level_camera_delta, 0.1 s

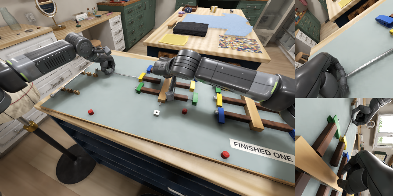R 78 337 475, 34 70 62, -88 0 48, 4, tips 15 33 124, 16 60 126, 6 44 74, -10 40 66, -21 39 60. L -203 373 550, 6 100 -1, -29 0 -96, 0, tips 17 -39 106, 19 -52 108, 6 -45 63, -10 -43 56, -22 -42 51. Base. Camera 391, -1 72 70, 100 2 0

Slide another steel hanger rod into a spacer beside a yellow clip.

R500500500500500500499t500500500i500500500m500500500r500500501l500500501 L506500498t505475482i506525476m500500500r500500500l500500500 B500500500
